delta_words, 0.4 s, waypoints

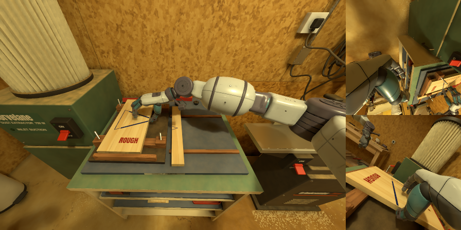R -145 384 442, -42 91 1, -91 -42 1, 59, tips 21 19 153, 30 99 154, 6 99 155. L -474 347 39, 86 0 51, 0 -100 0, 45, tips 21 -25 153, 30 -90 154, 6 -90 155. Base. Head 0 40. Camera 1260, 0 64 77, 100 0 0

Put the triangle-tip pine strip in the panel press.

R right 11 up 31 away 1 tipaway 0 open 1t500499500i500500500m500501500 L right 0 open 1t500500500i500499500m500500500 B500500500 E500500
